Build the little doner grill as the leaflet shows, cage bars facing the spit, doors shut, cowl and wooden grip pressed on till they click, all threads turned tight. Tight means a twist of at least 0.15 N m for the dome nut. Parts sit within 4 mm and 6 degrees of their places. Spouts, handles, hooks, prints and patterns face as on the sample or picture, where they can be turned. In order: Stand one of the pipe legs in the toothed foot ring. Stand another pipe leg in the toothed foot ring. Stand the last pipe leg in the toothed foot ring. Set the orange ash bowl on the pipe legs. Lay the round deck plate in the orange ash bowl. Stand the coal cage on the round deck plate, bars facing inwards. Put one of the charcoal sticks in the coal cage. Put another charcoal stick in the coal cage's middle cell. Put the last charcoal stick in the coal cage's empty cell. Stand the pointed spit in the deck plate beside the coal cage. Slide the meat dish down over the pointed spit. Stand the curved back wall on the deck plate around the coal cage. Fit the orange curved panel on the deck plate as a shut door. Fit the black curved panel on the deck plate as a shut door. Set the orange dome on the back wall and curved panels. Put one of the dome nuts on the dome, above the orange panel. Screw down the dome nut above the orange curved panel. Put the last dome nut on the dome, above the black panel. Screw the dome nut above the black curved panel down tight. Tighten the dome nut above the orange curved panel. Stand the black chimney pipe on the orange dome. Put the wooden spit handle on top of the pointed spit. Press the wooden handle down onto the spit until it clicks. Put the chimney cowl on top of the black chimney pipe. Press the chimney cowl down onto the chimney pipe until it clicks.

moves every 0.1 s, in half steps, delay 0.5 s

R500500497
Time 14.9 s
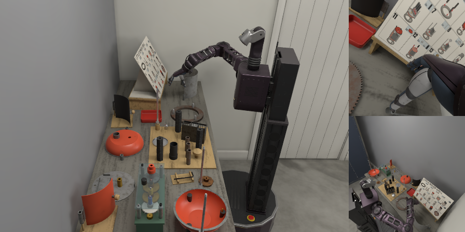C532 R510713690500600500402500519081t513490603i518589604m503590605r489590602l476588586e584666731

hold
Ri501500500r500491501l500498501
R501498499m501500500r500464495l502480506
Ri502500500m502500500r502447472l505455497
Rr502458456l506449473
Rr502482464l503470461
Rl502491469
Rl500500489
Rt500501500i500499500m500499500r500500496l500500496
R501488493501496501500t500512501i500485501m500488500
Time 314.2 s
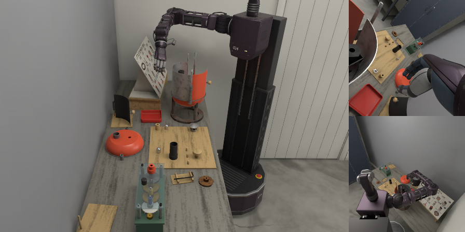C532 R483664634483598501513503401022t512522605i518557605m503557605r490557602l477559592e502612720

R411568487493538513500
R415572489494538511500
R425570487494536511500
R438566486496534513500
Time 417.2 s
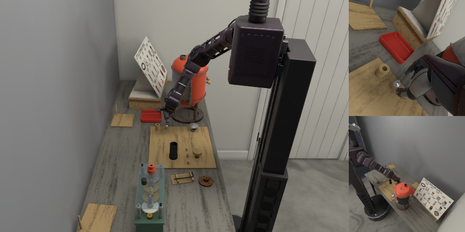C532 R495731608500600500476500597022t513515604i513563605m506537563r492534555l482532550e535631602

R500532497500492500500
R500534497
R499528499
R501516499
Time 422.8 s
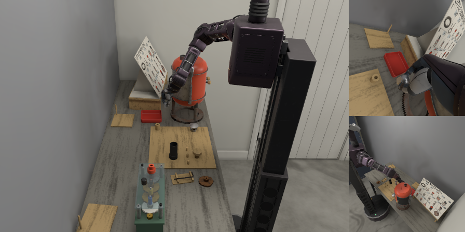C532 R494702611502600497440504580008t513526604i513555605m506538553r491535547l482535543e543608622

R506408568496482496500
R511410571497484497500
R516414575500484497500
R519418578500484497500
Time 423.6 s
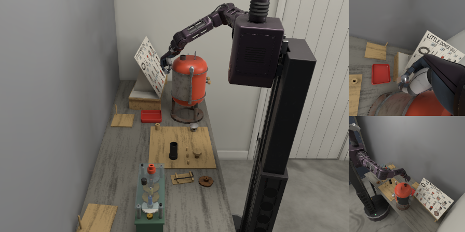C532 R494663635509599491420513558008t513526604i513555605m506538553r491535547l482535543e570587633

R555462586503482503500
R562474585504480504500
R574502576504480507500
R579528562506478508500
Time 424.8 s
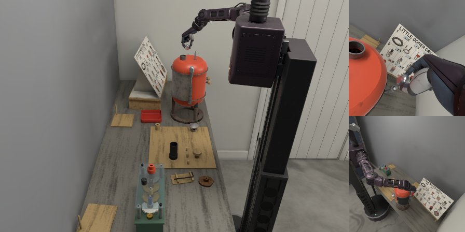C532 R524647681503600497403504522008t513526604i513555605m506538553r491535547l482535543e590587632

hold
hold
R497496494
hold
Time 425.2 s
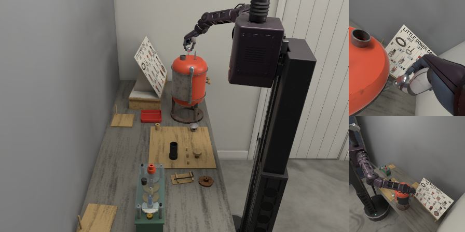C532 R525650682500600499401500516008t513526604i513555605m506538553r491535547l482535543e590587632

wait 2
R500500497
R500506497499500501500
R500508497
R499510499
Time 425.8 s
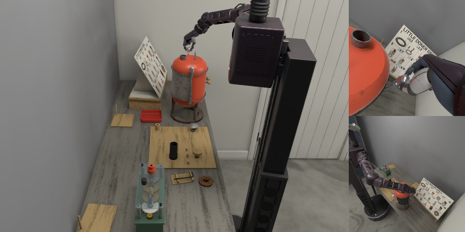C532 R525650681500600499401500516008t513526604i513555605m506538553r491535547l482535543e590587632

R499510496
R499510496
R500508497
R500508497
R500506494
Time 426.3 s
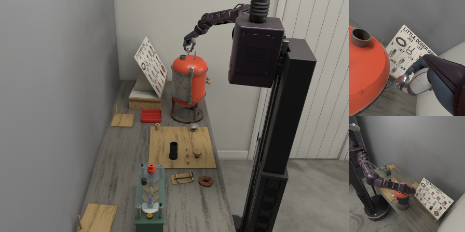C532 R525651682499600498401500516008t513526604i513555605m506538553r491535547l482535543e589587633

R499502496
R499498496
hold
hold
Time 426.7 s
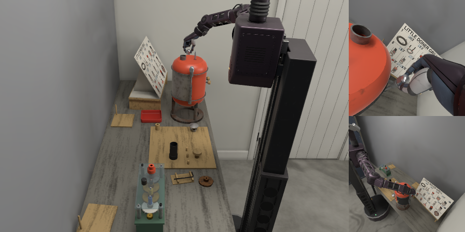C532 R525654682499600498401500516008t513526604i513555605m506538553r491535547l482535543e588588633

hold
hold
hold
R499498496500506500500
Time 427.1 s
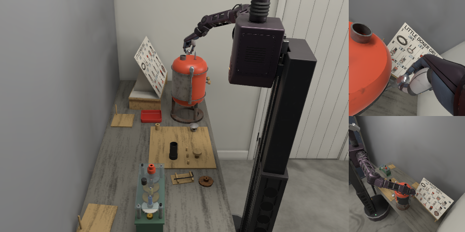C532 R525654682499600498401500516008t513526604i513555605m506538553r491535547l482535543e588588633

R500500494500516500500
R500500494500528500500
R501500496500536500500
R501500496500538500500
R500500494500540500500
R500500494500540500500
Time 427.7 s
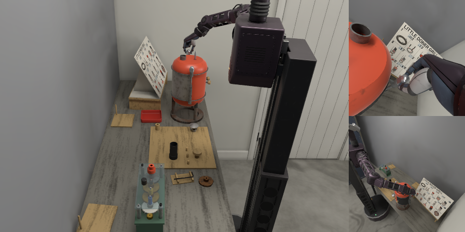C532 R525654682499600498402500519008t513526604i513555605m506538553r491535547l482535543e588588633

R500500494500540500500t504513496r500501500
R500500494500540500500
R500500494500540500500
R500500494500542500500
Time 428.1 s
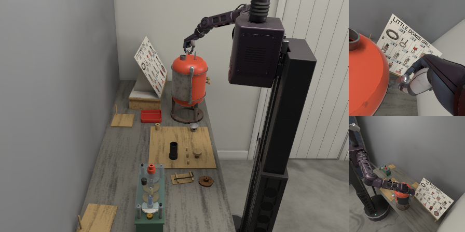C532 R525654682499600498409500541008t512526604i513555605m506538553r491535547l482535543e593587632

R500500494500542500500
R500500494500540500500
R500500494499540499500
R500500494499540499500
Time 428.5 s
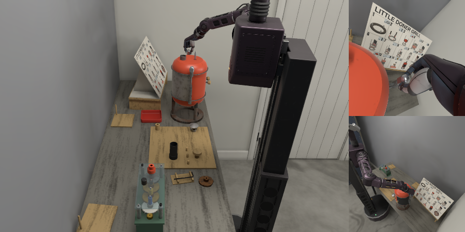C532 R525654681498600499424499565008t513526604i513555605m506538553r491536547l482535543e595586631

R500500494500540500500
R500500494500534500500
R500500494500526500500
hold
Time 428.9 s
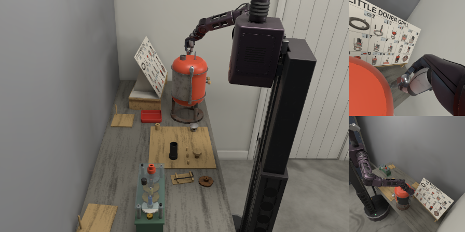C532 R525654681498600499445499583007t513526604i513556605m506538553r491536547l482535543e595586631

hold
R499498496
hold
Ri501485495
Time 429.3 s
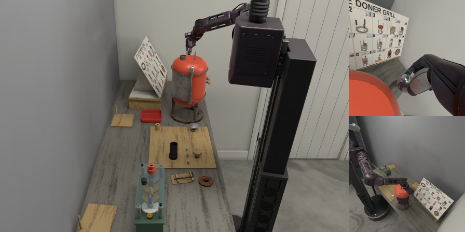C532 R525654681497600500467499594007t514527604i513556605m506538553r491536547l482535543e593586632

Rt501506498i500492498
Rt499500500i501500500
Rt500498500i501502500
Rt500496500i501504500
R500500497t500488500i500510500m500499502r500500501l500500501
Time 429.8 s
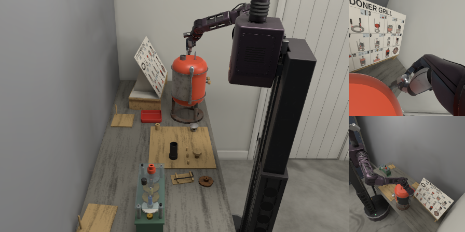C532 R525654681497600500470499595008t514526604i513556605m506538553r491536547l482535543e592586632

Rt500487500i500513500m500499506r500499504l501497503
Ri500507500m500498506r500499503l500499503
Rt499495500i499501500m500500505r500499505l501498503
Rm500500504r500499504l500500504
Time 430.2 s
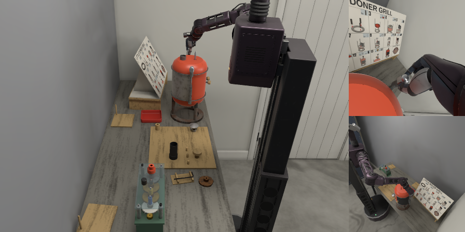C532 R525654681498600500470499595010t513525604i513558605m506538553r491536547l482535543e592586632

Rr500499504
Rr500500502
Rr500500501l500500501
Rm500500501
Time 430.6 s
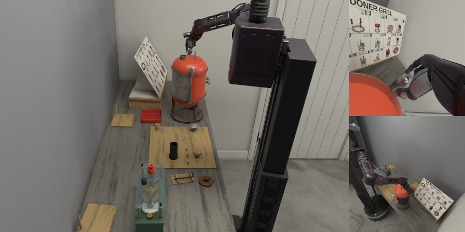C532 R525654681497600500470500595027t513513604i513569605m506536558r492535550l482533545e592586632

hold
hold
hold
hold
R500500497
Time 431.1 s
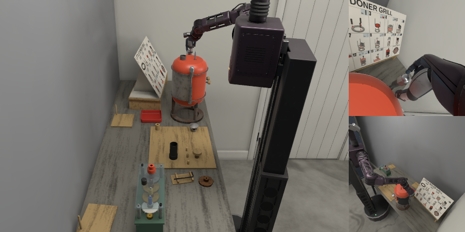C532 R525654681498600500470500595029t512511605i512568605m506536562r492534555l482533550e592586632

hold
hold
R500500497
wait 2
R500498497501494501500
R500500497503488503500
R501500499504480504500
R503500497508474506500
R503500497510470507500
R503502497509470508500
R501502499507470507500e518504493
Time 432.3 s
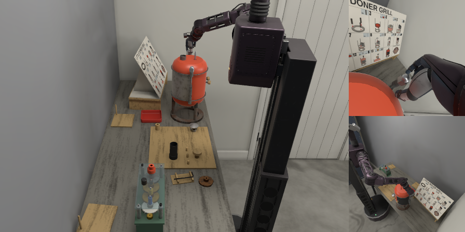C532 R525655681497600500469499595029t512511605i512568605m506536562r492534555l482533550e592586632

R501502499507468507500
R499500499507468507500
R501502499507468507500
R500502497509468508500
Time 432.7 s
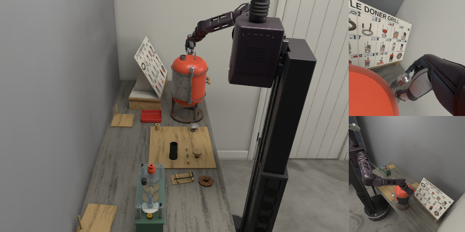C532 R526655681493600504454493588029t512511605i512568605m506536562r492534555l482533550e596586631

R501502496509470508500
R501502496507472507500
R503500500506476506500
R501500501507476504500
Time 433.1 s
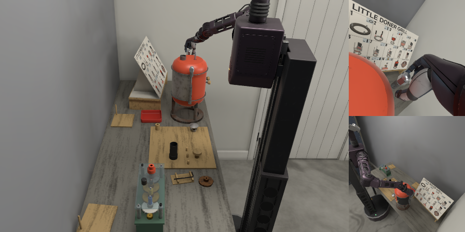C532 R526655681487599507436487576029t512511605i512568605m506536562r492534555l482533550e599586630

R500498497508472506500
R500500494509468508500
R500500494509466508500
R497498494509468508500
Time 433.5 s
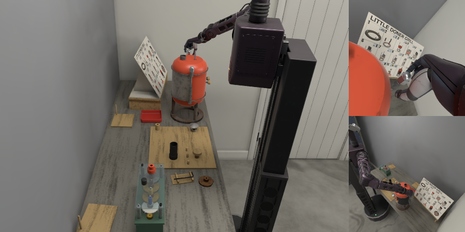C532 R526656682480598508422479560029t512511605i512568605m506536562r492534555l482533550e600584630

R497498497507470507500
R503500500506476506500
R514500506504486504500
R518498507
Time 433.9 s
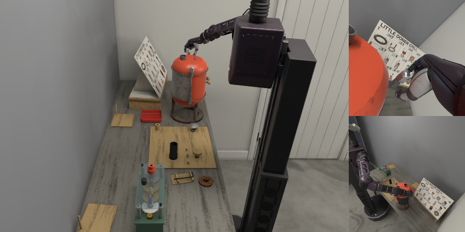C532 R527656683474596509414473544029t512511605i512568605m506536562r492534555l482533550e603592629

R513496504
hold
hold
hold
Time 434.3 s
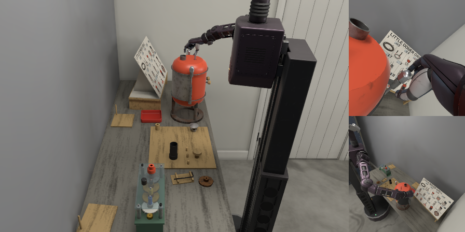C532 R527657683468594508409467524029t512511605i512568605m506536562r492534555l482533550e603601627

hold
R501498493
R504498490
R510498490
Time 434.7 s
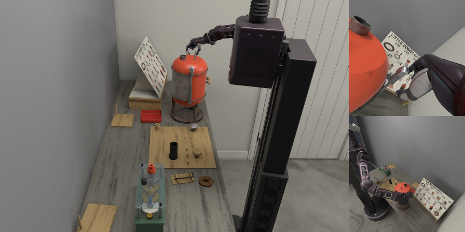C532 R529657684467594508409466522029t512511605i512568605m506536562r492534555l482533550e603603627

R513498493
R517498494i501499500
R521498493
R521500484i501497500
R517498477500498500500i501495500
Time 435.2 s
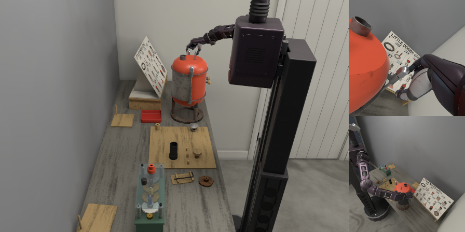C532 R530657683467594508409466522029t512511605i512568605m506536562r492534555l482533550e604603626

R508498472i502495500
R497498469
R486498472i502499500
R479500479
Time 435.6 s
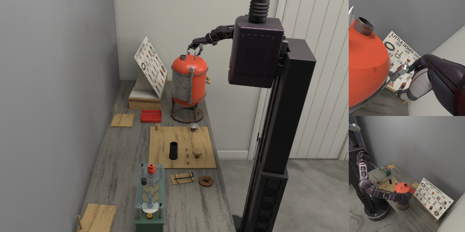C532 R533657683467594508409466522030t512511605i512571605m506536562r492534555l482533550e607603625

R476500490i501502500
R476500499i500503500
R477500509i500506500
R480500517i499507501
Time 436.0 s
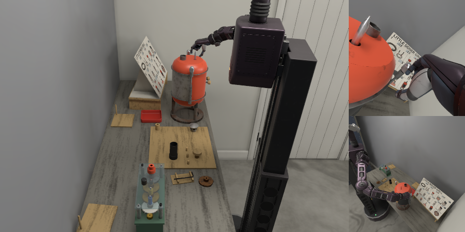C532 R535657679467594508409466522027t512511605i513565605m506536562r492534555l482533550e611603623

R487500524i498508501
R497498528i497508500
R510500527
R518498518
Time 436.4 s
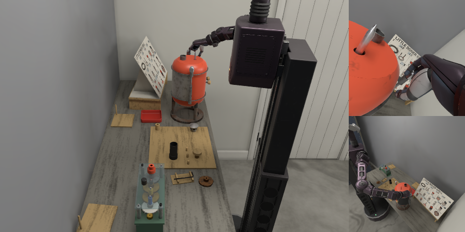C532 R532657676467594508408466521025t512511605i515562605m506536562r492534555l482533550e610602624

R524498504i498496500
R524496496i499496500
R520498486i499494500
R516498479i501493500
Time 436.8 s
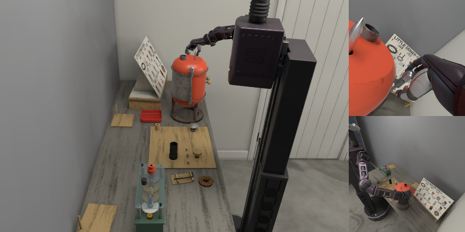C532 R529657680467594507408466521030t512511605i515572606m506536562r492534555l482533550e605603626

R507500473i502493500
R497498469i502494500
R487498470
R479498476
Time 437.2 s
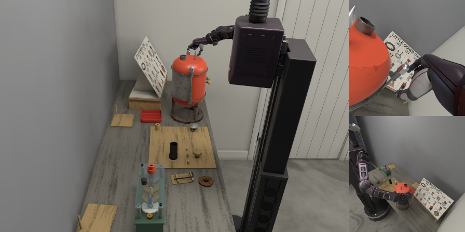C532 R533657683467594508409466521031t512511605i511574605m506536562r492534555l482533550e606604625

R475500489i501502501
R476500499i500503501
R479500510i500506501
R480500517i499508501
